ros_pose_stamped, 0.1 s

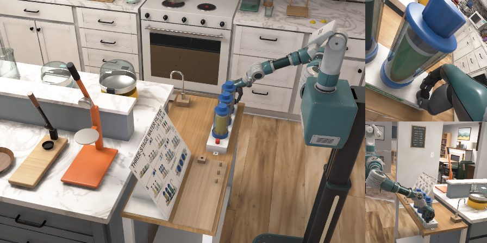R 377 -519 926, 0 -1 -100, 98 -20 0, 19, tips 15 27 125, 23 59 125, 6 62 125, -10 43 56, -22 41 51. Base. Camera 415 1377 2185, 10 -79 -60, -99 -14 2
pose: {position: {x: 0.3769, y: -0.5190, z: 0.9261}, orientation: {x: 0.774, y: 0.634, z: -0.003, w: 0.001}}
gripper: {position: 0.0186}
thumb: {thumb_x: 0.0153, thumb_y: 0.0267, thumb_z: 0.1246}
index: {index_x: 0.0234, index_y: 0.0586, index_z: 0.1251}
middle: {middle_x: 0.0057, middle_y: 0.0620, middle_z: 0.1249}
ring: {ring_x: -0.0103, ring_y: 0.0427, ring_z: 0.0557}
little: {little_x: -0.0219, little_y: 0.0415, little_z: 0.0507}
base: {forward: 0.0000, left: 0.0000, turn_left: 0.000}

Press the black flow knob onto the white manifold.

pose: {position: {x: 0.3775, y: -0.5184, z: 0.9258}, orientation: {x: 0.774, y: 0.634, z: -0.003, w: 0.001}}
gripper: {position: 0.0039}
thumb: {thumb_x: 0.0156, thumb_y: 0.0414, thumb_z: 0.1207}
index: {index_x: 0.0228, index_y: 0.0557, index_z: 0.1242}
middle: {middle_x: 0.0058, middle_y: 0.0540, middle_z: 0.1217}
ring: {ring_x: -0.0104, ring_y: 0.0430, ring_z: 0.0553}
little: {little_x: -0.0214, little_y: 0.0413, little_z: 0.0510}
